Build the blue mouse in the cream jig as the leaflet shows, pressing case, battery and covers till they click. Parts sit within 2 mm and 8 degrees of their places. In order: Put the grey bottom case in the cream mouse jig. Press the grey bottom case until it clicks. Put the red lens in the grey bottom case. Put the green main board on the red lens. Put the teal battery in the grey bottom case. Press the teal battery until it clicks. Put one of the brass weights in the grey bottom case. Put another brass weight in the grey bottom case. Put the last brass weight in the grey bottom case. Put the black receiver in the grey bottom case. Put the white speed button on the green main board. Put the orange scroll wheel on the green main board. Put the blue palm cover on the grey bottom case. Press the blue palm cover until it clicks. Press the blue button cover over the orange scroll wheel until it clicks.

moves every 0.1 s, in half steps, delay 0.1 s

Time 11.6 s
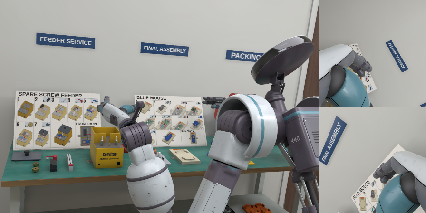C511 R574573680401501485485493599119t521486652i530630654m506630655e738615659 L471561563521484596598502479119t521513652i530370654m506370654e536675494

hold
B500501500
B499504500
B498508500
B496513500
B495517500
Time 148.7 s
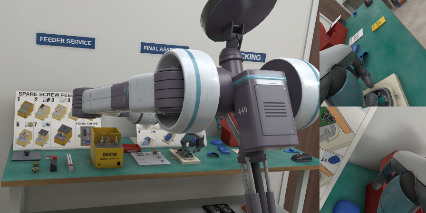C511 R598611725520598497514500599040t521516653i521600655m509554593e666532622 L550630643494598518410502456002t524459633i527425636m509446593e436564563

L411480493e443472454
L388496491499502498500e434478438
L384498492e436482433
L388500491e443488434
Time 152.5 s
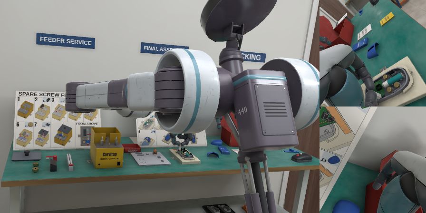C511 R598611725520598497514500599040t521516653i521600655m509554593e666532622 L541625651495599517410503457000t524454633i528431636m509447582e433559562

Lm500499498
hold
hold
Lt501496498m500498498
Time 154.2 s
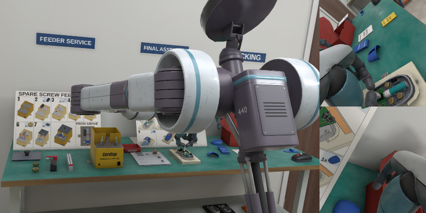C511 R598611725520598497514500599040t521516653i521600655m509554593e666532622 L544628652496598519410505456000t524454633i528431636m509444578e434561562

hold
hold
Lt501497499i500503499
Lt500499500i500501500
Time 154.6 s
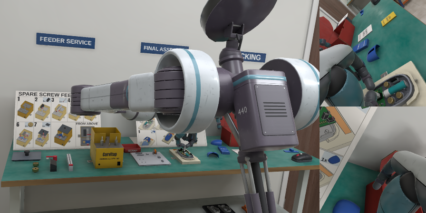C511 R598611725520598497514500599040t521516653i521600655m509554593e666532622 L544628652496598519410505456000t524454633i528431636m509444578e434562562

Lt500501500i500499500
hold
Lt500502500i500498500
Lt500504500i499495500m500501505
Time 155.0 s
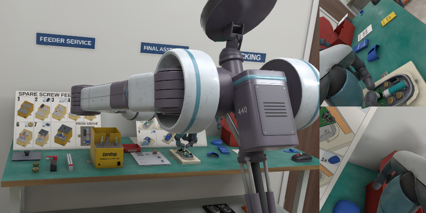C511 R598611725520598497514500599040t521516653i521600655m509554593e666532622 L544628652496598519410505456000t524455633i528430636m509444578e434562562

Li499495500m500502509
Lm500501510
Lm500501509
hold
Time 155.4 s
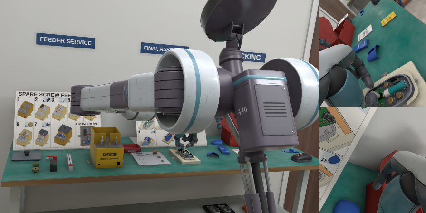C511 R598611725520598497514500599040t521516653i521600655m509554593e666532622 L544628652496598519410505456002t524458633i527426636m509446588e434561562

Lm500500504
L500498500
L498494501
L489480501
L473468499501500502500
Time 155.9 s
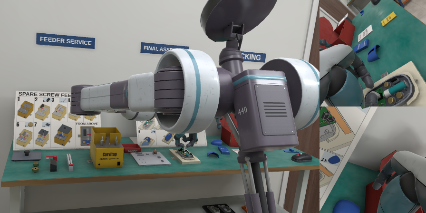C511 R598611725520598497514500599040t521516653i521600655m509554593e666532622 L543627652496598519410505456003t524459633i527425636m509446593e433561562

L439474497504500503500
L411490498504500503500e450482455
L391500498505500502500e443486445
L389498499505502502500e446488441
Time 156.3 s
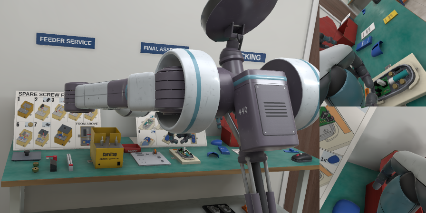C511 R598611725520598497514500599040t521516653i521600655m509554593e667532622 L530623652494598521410504456002t524459633i527425636m509446593e424557554

L393502497505502502500e451494441
L402502499504500503500e460496448
L428514498504500503500e474502464
L459520502
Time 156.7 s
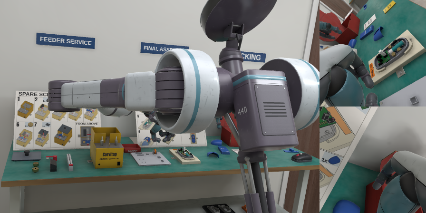C511 R598611725520598497514500599040t521516653i521600655m509554593e666532622 L509624651493597525410505457003t524459633i527425636m509446593e416556543

L483520501
hold
hold
hold
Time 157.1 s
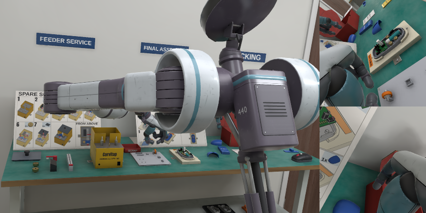C511 R598611725520598497514500599040t521516653i521600655m509554593e666532622 L505626652493596526410505457003t524459633i527425636m509446593e415557542

hold
hold
L504514494
L506528489
L506532489
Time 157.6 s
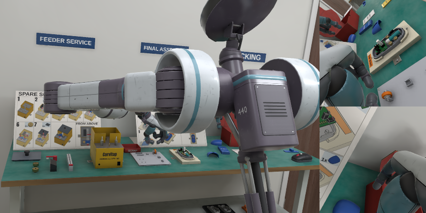C511 R598611725520598497514500599040t521516653i521600655m509554593e666532622 L506628651493597525410505457003t524459633i527425636m509446593e416559541

L502522495
L502518499
L500518500
L500512500
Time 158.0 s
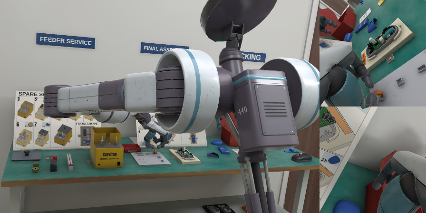C511 R598611725520598497514500599040t521516653i521600655m509554593e666532622 L506633650493596525410505457003t524459633i527425636m509446593e416561541

hold
hold
Lt500498500i500502500
Lt500495500i500506500
Lt500495500
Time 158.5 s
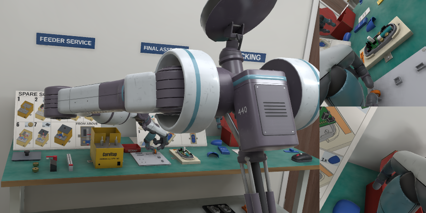C511 R598611725520598497514500599040t521516653i521600655m509554593e666532622 L506634650493596525410505457001t524458633i527426636m509446593e416562541

Lt500496500i501506500
Lt500497500i501505500
Lt500497500
Lt500500499i500502498
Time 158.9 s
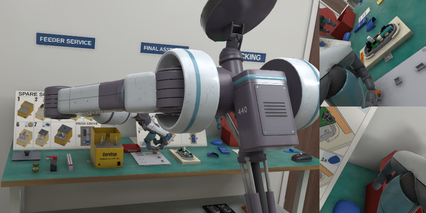C511 R598611725520598497514500599040t521516653i521600655m509554593e666532622 L506634650493596525410505457000t524454634i528432637m509446593e416561541

Lt501498498i501504497m500500497
L500498500m500501496
L503476501t501496498i501505498
L510456502t500496498m500500496e498472510
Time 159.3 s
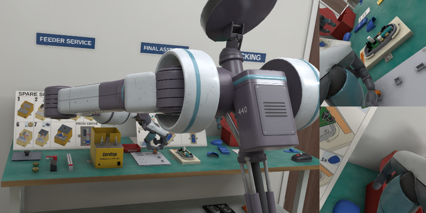C511 R598611725520598497514500599040t521516653i521600655m509554593e666532622 L506634650493596525410505457000t524454633i528432636m509446590e416561541

L539452508i500504498m500500496
L575466514m500500496
L599484518m500500496
L607494521e555504565
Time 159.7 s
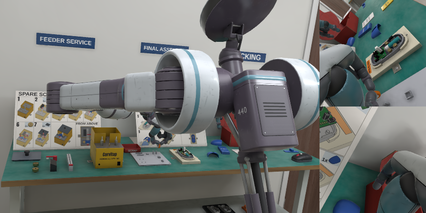C511 R598611725520598497514500599040t521516653i521600655m509554593e666532622 L516625651493596525410505457000t524454633i527433636m509446585e421558549

L604500520500498500500m500499497e558506563
L597498519e556506558
L577500513e547508544
L555500510
